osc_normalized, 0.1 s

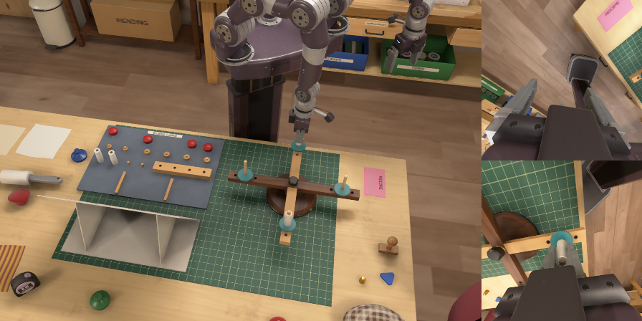R 305 -50 138, -1 -1 -100, -82 58 0, 21. L 286 346 313, 0 0 -100, 0 -100 0, 94. Base. Camera 1168 -665 1311, -57 25 -78, 42 91 -1

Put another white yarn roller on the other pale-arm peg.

[0.000, -0.001, -0.019, -0.001, 0.008, 0.000, 0.19, -0.003, -0.001, 0.001, 0.000, 0.000, 0.000, -1.00, 0.000, 0.000, 0.000]
